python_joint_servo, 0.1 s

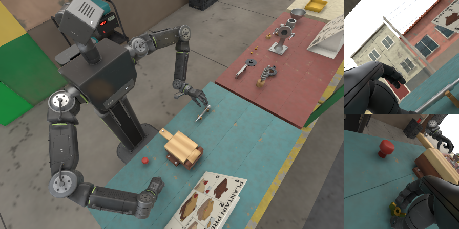R joints 66 45 -88 73 117 -70 -95, 493 -204 16, -1 0 -100, -37 93 0, 21, tips 13 24 104, 20 59 105, 5 57 105, -8 34 55, -18 33 50. L joints 42 80 -105 120 109 68 -43, 418 317 65, 77 -5 -64, -64 3 -77, 50, tips 13 -8 104, 20 -70 105, 5 -71 105, -8 -34 56, -18 -33 50. Torso joints 779. Base. Camera 721 -224 923, -40 37 -84, 77 63 -9
right.servo_j([1.150, 0.778, -1.529, 1.280, 2.040, -1.220, -1.651])
right.gripper.move(0.021)
right.move_thumb(0.013, 0.024, 0.104)
right.move_index(0.020, 0.059, 0.105)
right.move_middle(0.005, 0.057, 0.105)
right.move_ring(-0.008, 0.034, 0.055)
right.move_little(-0.018, 0.033, 0.050)
left.servo_j([0.727, 1.391, -1.837, 2.103, 1.901, 1.180, -0.742])
left.gripper.move(0.050)
left.move_thumb(0.013, -0.008, 0.104)
left.move_index(0.020, -0.070, 0.105)
left.move_middle(0.005, -0.071, 0.105)
left.move_ring(-0.008, -0.034, 0.056)
left.move_little(-0.018, -0.033, 0.050)
torso.move(0.779)
base.move(0.000, 0.000, 0.000)

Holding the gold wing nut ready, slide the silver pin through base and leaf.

right.servo_j([1.145, 0.775, -1.529, 1.275, 2.037, -1.215, -1.655])
right.gripper.move(0.025)
right.move_thumb(0.013, 0.021, 0.105)
right.move_index(0.020, 0.058, 0.105)
right.move_middle(0.005, 0.059, 0.105)
right.move_ring(-0.008, 0.034, 0.056)
left.move_middle(0.005, -0.070, 0.105)
